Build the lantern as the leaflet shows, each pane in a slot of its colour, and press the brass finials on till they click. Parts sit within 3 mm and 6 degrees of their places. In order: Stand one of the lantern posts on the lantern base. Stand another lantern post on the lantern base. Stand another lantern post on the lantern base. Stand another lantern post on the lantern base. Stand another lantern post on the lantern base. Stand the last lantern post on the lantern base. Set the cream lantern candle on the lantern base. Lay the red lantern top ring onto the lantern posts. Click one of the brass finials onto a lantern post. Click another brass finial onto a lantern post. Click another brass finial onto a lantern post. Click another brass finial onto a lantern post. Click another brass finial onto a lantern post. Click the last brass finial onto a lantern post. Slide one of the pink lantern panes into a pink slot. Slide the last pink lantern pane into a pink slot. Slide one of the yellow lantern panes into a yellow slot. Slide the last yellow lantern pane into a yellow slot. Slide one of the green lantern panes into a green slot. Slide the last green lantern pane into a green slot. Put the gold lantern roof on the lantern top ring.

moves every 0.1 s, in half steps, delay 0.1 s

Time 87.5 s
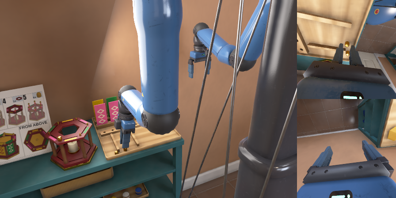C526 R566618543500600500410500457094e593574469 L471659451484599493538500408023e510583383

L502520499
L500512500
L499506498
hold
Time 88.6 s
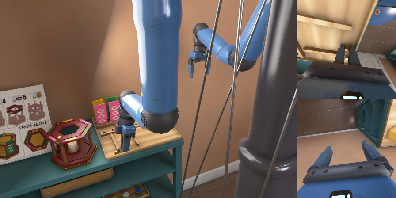C526 R566618543500600500410500457094e593574469 L471663451484599493538500408015e509583384

hold
hold
L500486500
L500468500
L496442498
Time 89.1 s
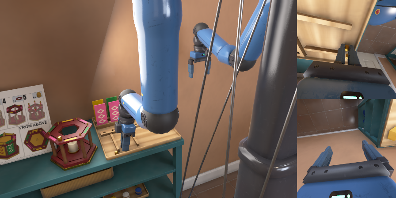C526 R566618543500600500410500457094e593574469 L471661451484599493538500408014e509583383

L488422494
L476414489
L459414484
L441426478
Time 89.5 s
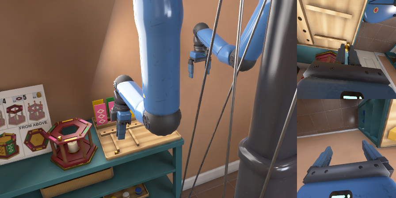C526 R566618543500600500410500457094e593574469 L467644449484599494538500408014e511583381

L429440473
L418456469
L412468468
L415474468
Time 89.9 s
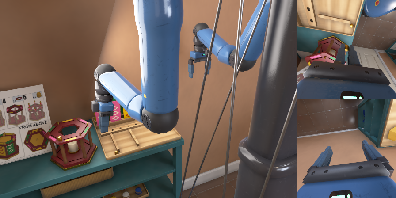C526 R566618543500600500410500457094e593574469 L451632443485599494538500408014e510583384

L422478471
L438484478
L455490483
L470492488
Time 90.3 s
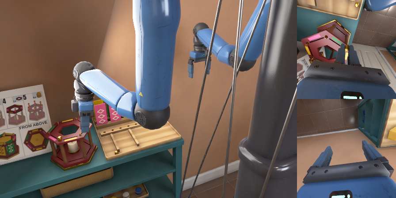C526 R566618543500600500410500457094e593574469 L436628438485599493538500408014e504583389

L481494492
L489496496
L493500498
hold
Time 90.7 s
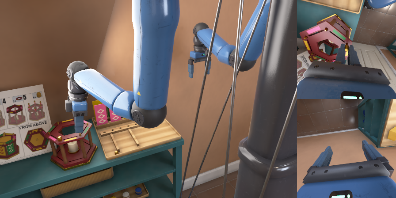C526 R566618543500600500410500457094e593574469 L432627436484599493538500408014e502583390

hold
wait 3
L502508499
L502516499
L502524499
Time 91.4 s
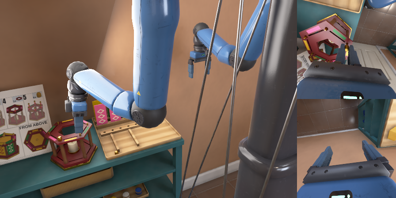C526 R566618543500600500410500457094e593574469 L432628436484599493538500408014e502583390

L500528500
L500526500
L502530499
L500530497
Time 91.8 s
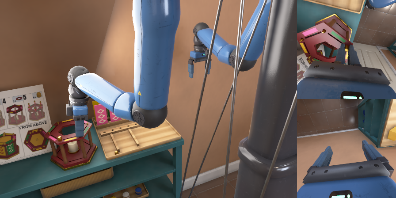C526 R566618543500600500410500457094e593574469 L432632436484598493539500408014e502583390

L500526497
hold
hold
L500520497
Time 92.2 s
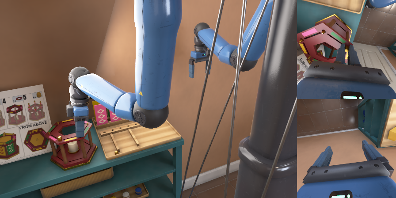C526 R567618543500600500410500457094e593574469 L432632436483598494539501408014e503583390

L500514497
L500508497
L500502497499500498514
hold
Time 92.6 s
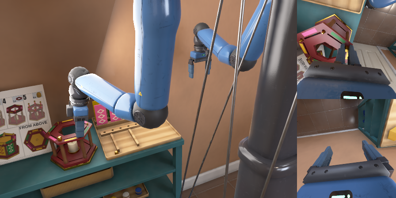C526 R566618543500600500410500457094e593574469 L432632436484598494538500408014e503583390

L502502499
hold
hold
hold
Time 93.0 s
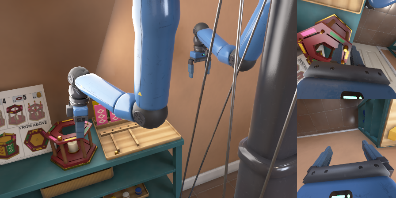C526 R566618543500600500410500457094e593574469 L432632436484598493538500408028e503583390

L498498501
L498486501500502500500
L501472502500504500500
L508468501500512500500
